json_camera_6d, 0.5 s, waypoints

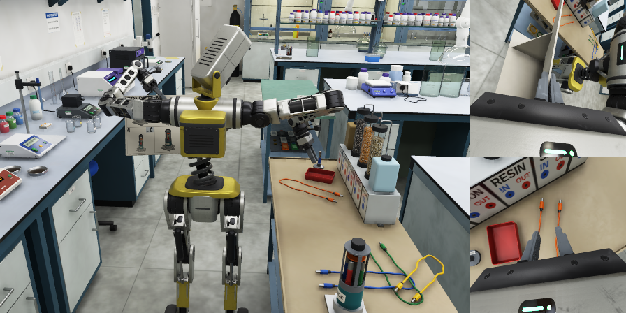R 375 15 1863, 43 90 5, -37 22 -90, 31. L -360 -297 2012, 67 74 0, 12 -11 -99, 3. Base. Camera 886, 2 -92 -38
{"right": {"position": [0.375, 0.015, 1.863], "rotation": [0.821, -0.371, -0.434, -0.374, 0.225, -0.900], "gripper": 0.031}, "left": {"position": [-0.360, -0.297, 2.012], "rotation": [0.731, -0.664, 0.160, 0.118, -0.108, -0.987], "gripper": 0.003}, "base": [0.000, 0.000, 0.000]}

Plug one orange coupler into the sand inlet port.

{"right": {"position": [0.387, 0.126, 1.849], "rotation": [0.647, -0.319, -0.692, -0.630, 0.286, -0.722], "gripper": 0.031}, "left": {"position": [-0.360, -0.297, 2.011], "rotation": [0.729, -0.665, 0.162, 0.116, -0.113, -0.987], "gripper": 0.000}, "base": [0.000, 0.000, 0.000]}
